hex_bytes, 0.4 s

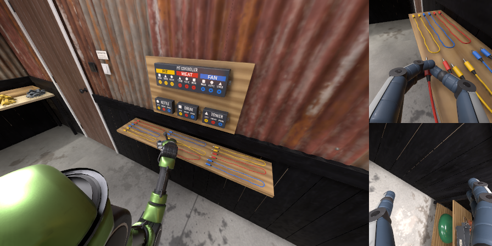R 379 778 110, 61 47 64, 67 -74 -9, 126, tips 0 -75 146, 12 74 147, -12 74 147. L -167 600 630, -64 47 61, 73 10 68, 0, tips 0 7 144, 12 -1 143, -12 -13 148. Base. Head 27 34. Camera 1515, 0 57 82, 100 0 0

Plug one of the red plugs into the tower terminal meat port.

8008008008008008000008008008008008008008008008008369803D64C680B952FFF8007B67CA8008417DC8008457C3800800800800800
